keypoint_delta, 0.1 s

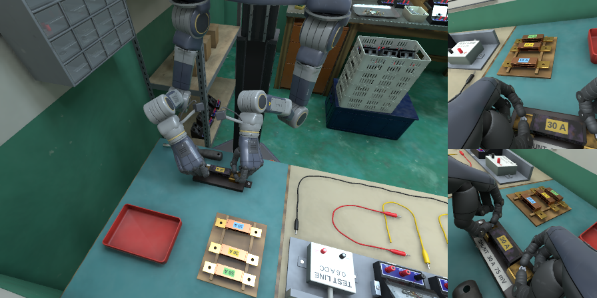R -62 598 416, 36 93 12, 32 0 -95, 0, tips 17 35 106, 19 55 108, 7 44 63, -10 41 56, -22 41 52. L 33 597 389, -35 93 -12, -32 0 95, 0, tips 18 -35 106, 20 -55 108, 6 -44 64, -10 -41 57, -21 -41 52. Base. Camera 633, 0 77 64, 100 0 0

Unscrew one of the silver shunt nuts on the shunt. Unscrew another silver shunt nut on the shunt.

R499500505504501487498501495t500501499i500499499m500500500r500500501l500500500 L501501496499499510494499509t500498499i500503499m500499499r499499499l500500500 B500500500
